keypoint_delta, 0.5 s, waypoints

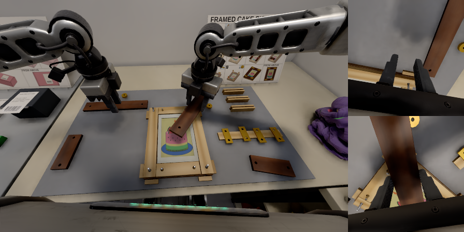R 81 319 293, 0 100 0, 84 0 -55, 47. L -198 293 267, 0 100 0, -6 0 100, 30. Base. Head 2 53. Camera 406, 0 80 60, 100 0 0

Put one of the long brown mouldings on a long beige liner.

R506500447500501475500501525 L500500500 B500500500 E500500
